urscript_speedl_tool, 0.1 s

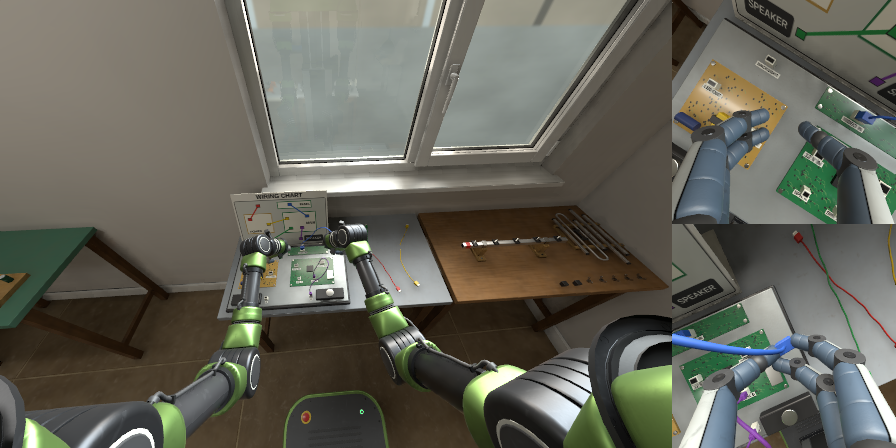R 13 763 538, 14 93 33, 96 -5 -26, 0, tips 0 -12 144, 12 15 146, -12 -7 140. L -253 803 538, -23 92 31, 85 4 52, 31, tips 0 24 145, 12 -24 147, -12 -23 146. Base. Camera 1668, 0 74 67, 100 0 0

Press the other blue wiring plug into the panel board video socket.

speedl(in_tool([-0.018, -0.141, 0.069, -0.10, -0.04, 0.22]), a=5) # right
rq_move(255) # right
set_thumb([0.000, 0.000, 0.000]) # right
set_index([0.000, 0.000, 0.000]) # right
set_middle([0.000, 0.000, 0.000]) # right
speedl(in_tool([-0.132, -0.098, -0.154, -0.43, 0.15, 0.11]), a=5) # left
rq_move(192) # left
set_thumb([0.000, 0.000, 0.000]) # left
set_index([0.000, 0.000, 0.000]) # left
set_middle([0.000, 0.000, 0.000]) # left
set_base([0.000, 0.000, 0.00])
